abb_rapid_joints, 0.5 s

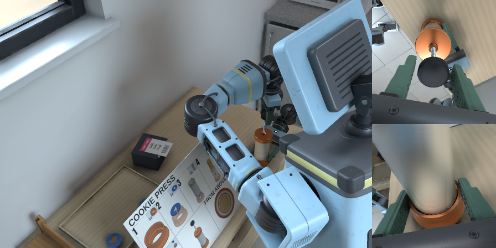R joints 67 25 -63 75 -61 71 -88, 449 -8 27, -36 84 -39, 92 40 1, 64. L joints 120 12 -89 93 -80 93 -25, 448 -5 233, 1 0 -100, 96 -28 1, 48. Torso joints 460. Base. Camera -350 642 1130, 68 -28 -68, -43 -90 -5
T_ROB_R: MoveAbsJ [66.8,25.3,-63.0,75.1,-60.8,70.6,-87.7], vmax, fine, tool0;
T_ROB_R: g_MoveTo 64.2;
T_ROB_L: MoveAbsJ [120.5,12.3,-88.8,93.3,-79.9,92.7,-25.2], vmax, fine, tool0;
T_ROB_L: g_MoveTo 47.6;
Set_torso [460.0];
Set_base [0.0,0.0,0.0];

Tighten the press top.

T_ROB_R: MoveAbsJ [67.0,25.4,-63.1,75.3,-60.9,70.6,-87.4], vmax, fine, tool0;
T_ROB_R: g_MoveTo 54.5;
T_ROB_L: MoveAbsJ [123.6,12.2,-92.4,93.1,-76.8,89.8,30.0], vmax, fine, tool0;
Set_base [-0.1,0.0,0.0];
